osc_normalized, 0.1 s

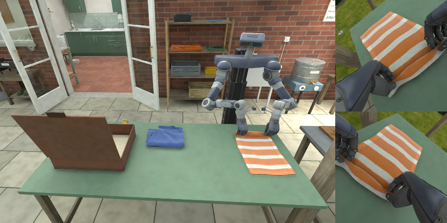R 494 -93 843, -33 11 -94, 94 12 -31, 2, tips 18 40 123, 21 57 125, 4 57 124, -13 53 121, -27 54 109. L 496 88 841, -33 -10 -94, -94 13 32, 2, tips 16 -40 123, 22 -56 125, 4 -57 125, -12 -52 122, -28 -54 109. Base. Camera 1671 -611 1744, -85 -5 -52, -5 100 -2

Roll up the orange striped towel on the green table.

[0.026, -0.003, 0.004, -0.012, 0.082, 0.002, 1.00, 0.000, 0.000, 0.000, 0.000, 0.000, 0.000, 0.000, 0.000, 0.000, 0.000, 0.000, 0.000, 0.000, 0.000, 0.000, 0.018, 0.004, -0.001, -0.002, 0.087, -0.001, 1.00, 0.000, 0.000, 0.000, 0.000, 0.000, 0.000, -0.004, 0.011, 0.003, 0.000, 0.000, 0.000, 0.000, 0.000, 0.000, 0.000, 0.000, 0.000]
